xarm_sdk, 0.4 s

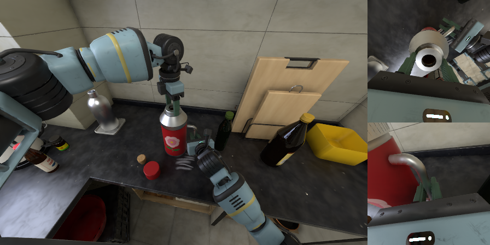R 598 -27 106, 91 25 -32, 26 -96 -1, 13. L 590 68 273, 0 0 -100, -86 -52 0, 62. Base. Head 3 43. Camera 192 4 568, 73 3 -68, 5 -100 0
right.set_servo_cartesian([597.8, -26.7, 106.1, -178.9, -71.4, 14.3])
right.set_gripper_position(103)
left.set_servo_cartesian([589.9, 67.7, 273.1, -179.9, 0.2, -58.8])
left.set_gripper_position(475)
base.move(0.0, 0.0, 0.0)
head.move(2.6, 43.1)

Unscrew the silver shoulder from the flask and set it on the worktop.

right.set_servo_cartesian([597.4, -26.9, 106.1, -178.9, -71.4, 14.4])
right.set_gripper_position(3)
left.set_servo_cartesian([590.8, 67.6, 273.4, -179.7, -0.2, -11.4])
left.set_gripper_position(399)
head.move(2.5, 43.0)
